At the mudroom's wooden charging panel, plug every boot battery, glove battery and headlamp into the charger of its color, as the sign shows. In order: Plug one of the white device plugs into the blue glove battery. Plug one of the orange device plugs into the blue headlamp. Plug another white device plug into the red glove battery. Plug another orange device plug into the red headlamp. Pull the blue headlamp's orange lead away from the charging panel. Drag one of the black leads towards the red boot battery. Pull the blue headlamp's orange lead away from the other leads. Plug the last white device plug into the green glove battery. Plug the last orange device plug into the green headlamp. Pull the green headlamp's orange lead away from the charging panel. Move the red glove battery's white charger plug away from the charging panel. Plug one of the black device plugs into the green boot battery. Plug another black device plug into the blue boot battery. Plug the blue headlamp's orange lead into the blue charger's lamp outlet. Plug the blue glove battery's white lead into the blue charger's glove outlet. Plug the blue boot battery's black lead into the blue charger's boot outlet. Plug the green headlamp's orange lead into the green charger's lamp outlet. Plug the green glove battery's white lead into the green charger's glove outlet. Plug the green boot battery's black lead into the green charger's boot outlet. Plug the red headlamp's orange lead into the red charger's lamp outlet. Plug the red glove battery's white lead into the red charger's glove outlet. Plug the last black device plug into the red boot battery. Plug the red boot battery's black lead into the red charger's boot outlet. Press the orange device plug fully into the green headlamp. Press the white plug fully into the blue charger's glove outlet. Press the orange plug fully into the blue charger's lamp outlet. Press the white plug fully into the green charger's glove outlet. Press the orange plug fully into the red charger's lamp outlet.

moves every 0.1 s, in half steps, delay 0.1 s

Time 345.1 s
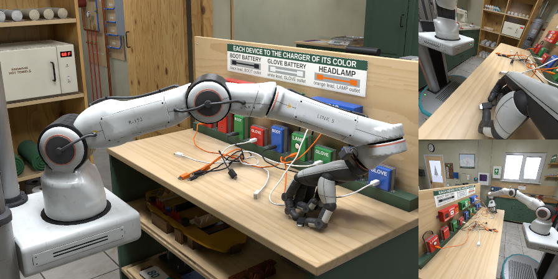C517 R556640528469592477438499579010t526545654i525589656m509562605r486557594l470556584e500557525

Rt499503500i501495500
Ri501495500
Rt499500500i500498500
Rt499501499i500499499m500500499r500500499
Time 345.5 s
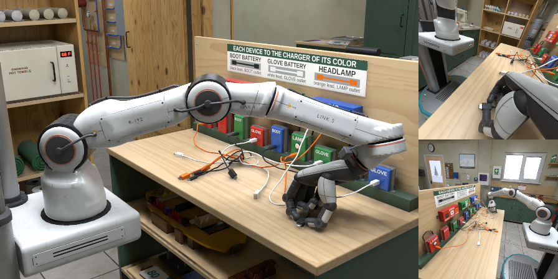C517 R556640527469592477438499579006t526546654i526584657m509562605r486557594l470556584e500557525

Rt499504499i500496498m500500495r500500496l500500497
Rt500507498i501494497l501500496
Ri501495498m500500495r500500496l501501496
Rt500507498i501494498m500500496r500500496l501501496
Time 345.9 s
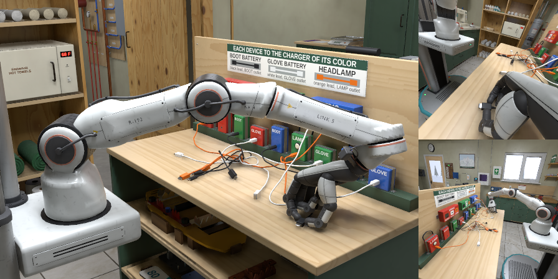C517 R556640527469592477438499579004t526547653i526583656m509562601r486557590l470556581e500557525

Rm500500496r500500496
Rm500500496r499501496l500501497
Rt499507498m500500496r499501496l500501497
R496496502t500513496i502488495m500500496l500501497
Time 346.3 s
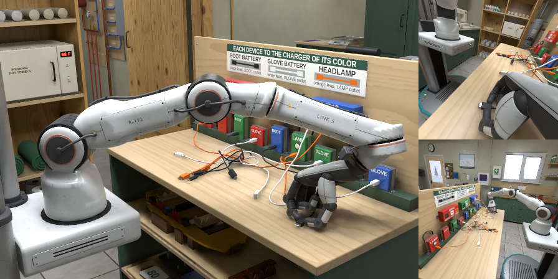C517 R556640527469592477438499579004t526547653i526582656m509562595r486558585l470557577e500557525

R496484502t501521491i503481490m500501497r500501497l500501498
R496470499502502501500t501521490i504480489m500501497l500501498
R496460499503510499500t501516493i503484491m500501497r500501497l500501497
R497462501504520498500t500512495i502488494m500501496r500501497l500501497
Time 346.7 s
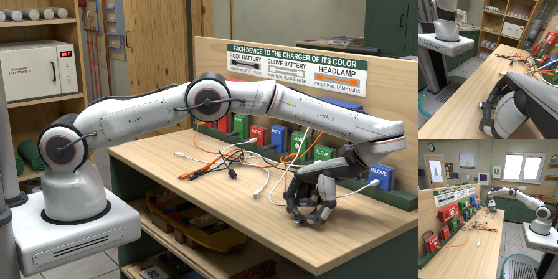C517 R556636528469592479439498579003t526549654i525582657m509563591r486558582l469559574e499554525

R497466501507528497500t500510496i502489495r500502498
R497470501509534497500i502490495m500500499
R497470501511536498500t500511495i502489494m500500501r499502500
R497470501510536499500t501513494i503486492l501500501
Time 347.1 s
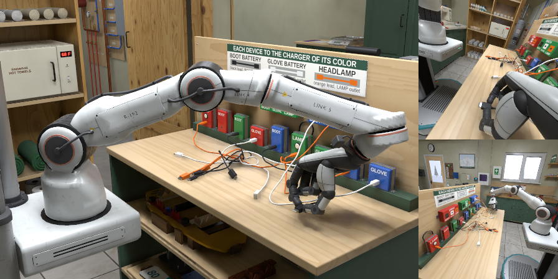C517 R556630528467594490458495591003t526549654i525583657m509564588r486560579l469560571e495546519

R498470503510536499500i503487493
R498470503510536499500
R496468502509536501500t501516493i503484491
R496468502509538501500t501518492i503482490
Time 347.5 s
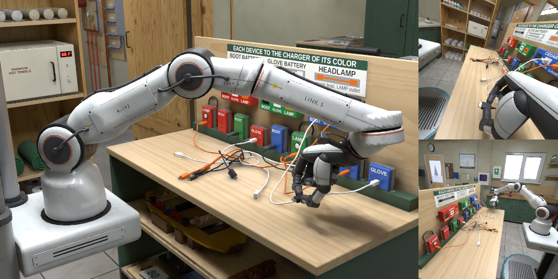C517 R556624530466594506484488598003t526549654i527583657m509564589r485561580l469560572e490538515

R495470504507536500500t501520490i503480488
R495470504507536500500t501522488i503478486
R495468504509536501500
R495468504509536501500t503522489
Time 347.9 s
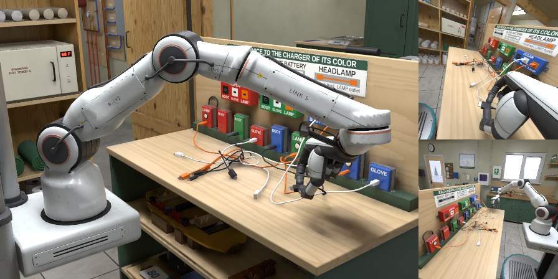C517 R555617531469593520512483598003t525549654i526582656m509564589r485561580l469560572e482528512

R495468504507536500500i505478487
R495468504506536502500
R495468504506536502500
R495466504504536501500
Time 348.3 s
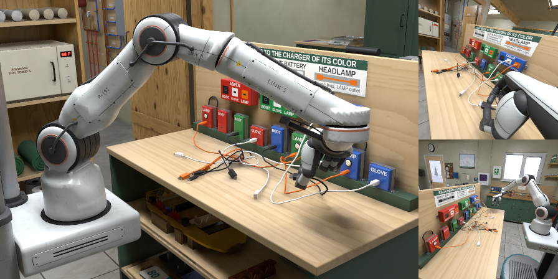C517 R555611533475591533538478590003t525549654i525582657m509564589r485561580l469560572e473518511

R494466506504536501500
R494464506504538501500
R494464506504538501500
R493464507504536498500
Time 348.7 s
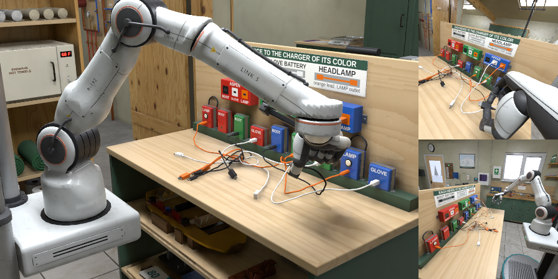C517 R555604534484589542561476575003t525549654i525582657m509564589r485561580l469560572e461509513

R493464507502536497500
R493462507501536498500
R494460508501536498500
R494460508502536497500
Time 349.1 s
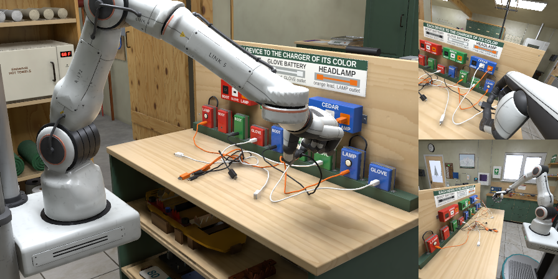C517 R555596536497588547579474555003t525549654i525582657m509564589r485561580l469560572e446501519

R493458510502536494500
R493458514502536494500
R490458522502536494500
R488460533502536494500
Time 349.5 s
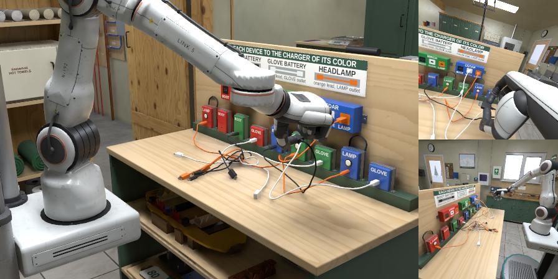C517 R555587538513587547590470530003t525549654i525582657m509564589r485561580l469560572e429496526

R485466543503536495500
R483474554504536498500
R482486563507536500500
R481494571508536503500
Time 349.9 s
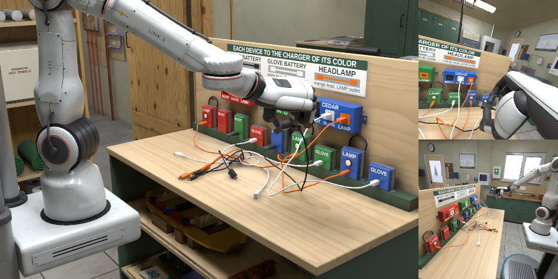C517 R553581548528585544594467504003t525549654i526582657m509564589r485561580l469560572e411494531

R479500578507536504500
R478502582508536506500
R478508582509534508500
R481516579508534513500
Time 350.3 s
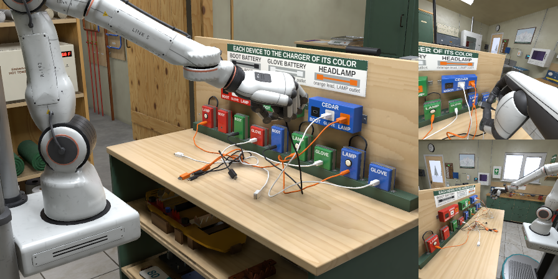C517 R549581565536584541593472476003t525549654i526582657m509564589r485561580l469560572e401495528

R485526572504532515500
R495532564502532518500
R510528557502534518500
R521522551502534516500
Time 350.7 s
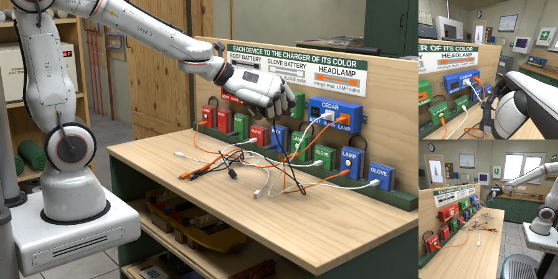C517 R547586580536587534586483452003t525549654i526582657m509564589r485561580l469560572e411494529

R533512544501534513500
R539502536502534511500
R539498531505536511500
R536500529504536508500
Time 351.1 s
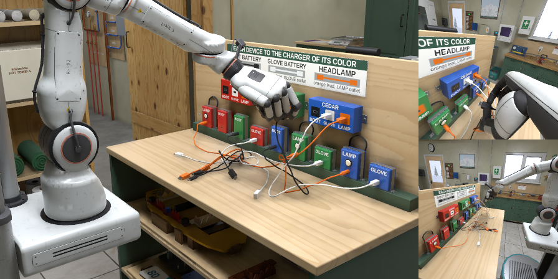C517 R554588589536590526571491431003t525549654i526582657m509564589r485561580l469560572e427495539

R537500527506536506500
R534504528506532506500
R532508524506524506500
R524508518503516502500
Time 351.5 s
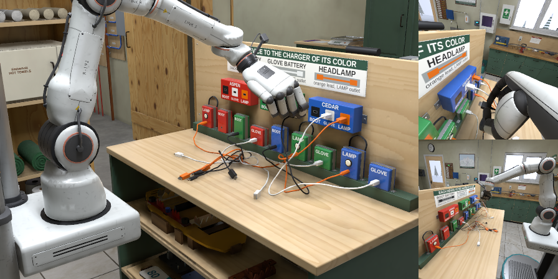C517 R562589595537591520552498414003t525549654i526582657m509564589r485561580l469560572e440500550

R510504507502506501500
hold
Rt503521489i504480488
Rt502517492i503484491m500500499r500501498l500500499
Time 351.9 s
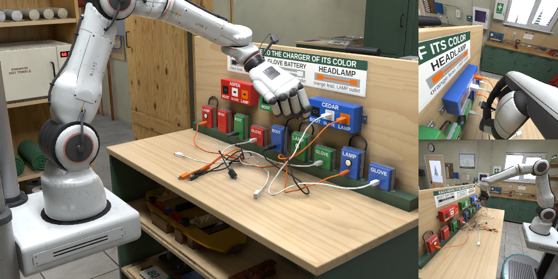C517 R564591597537591519548499412003t525549654i526582657m509564589r485561580l469560572e442501552

Rt502512494i502488493m500501498r500501497l500501498
R499498497t501509496i500490495r500501498l500500499
R502496497m500499500
Rm500499501r500500501l501499501
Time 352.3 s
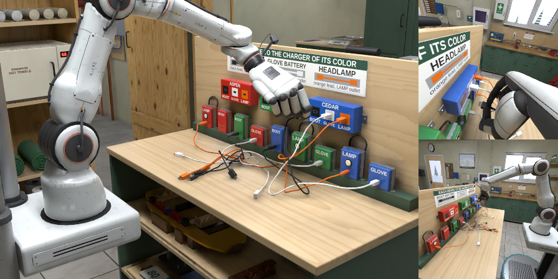C517 R564591597537591519548499412004t526549654i526582657m509565587r486562578l468560570e442501552

R499498497
hold
hold
R518498512499496502500
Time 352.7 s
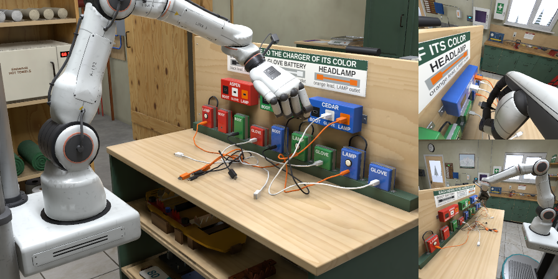C517 R564590596537591519548499412003t526548654i526582656m509564588r486562579l469559571e442501551

R535500523498492506500
R528502519498492506500
Rt501512494i502488494m500500501l501500501
Rt502515493i503486492
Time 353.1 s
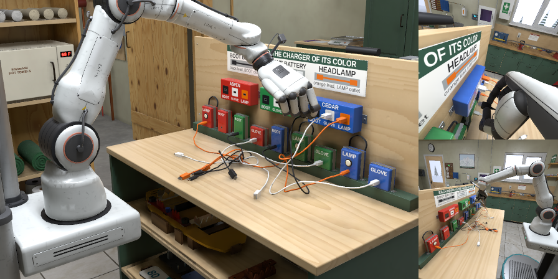C517 R569591600533592520552500414003t526548654i526582656m509564588r486562579l469559571e447504554

Rt501511495i502490495
Rt501510495i502491495
hold
R502498501t501510496
R510496507
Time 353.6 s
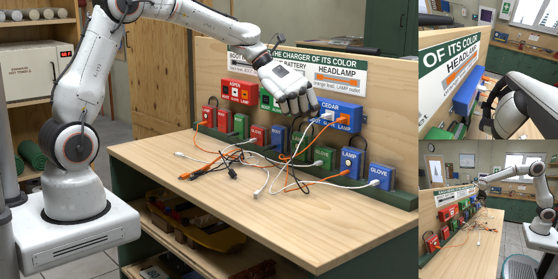C517 R569591600533592520552500414003t526549654i526582656m509564589r486562579l469559572e447504554

R517496511499502497500
R515498510
R509500508
R507498504
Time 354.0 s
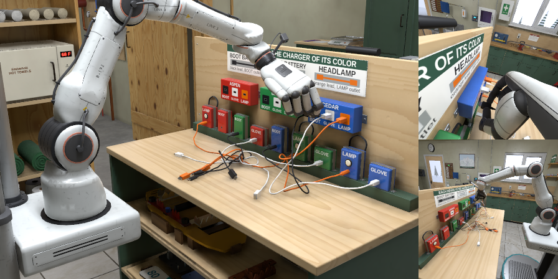C517 R572591602534592519551499414003t526549654i526582656m509564589r486562579l469559572e450505557

R505498503
R505498503502502501500
R504496505502504501500t501511495i502489495
R505498503502504501500t501513494i502487494
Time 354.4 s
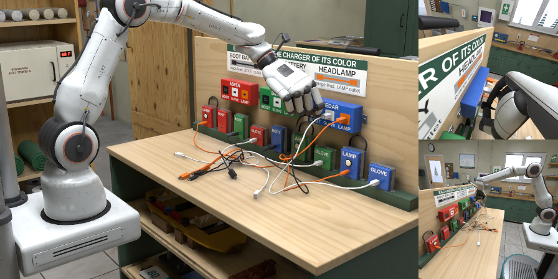C517 R574591603534592519550500413003t526549654i526582656m509564589r486562579l469559572e451506558

Rt502516493i503485492
Rt502518491i503483490
Rt503520490i504481489
Rt503525486i505476485
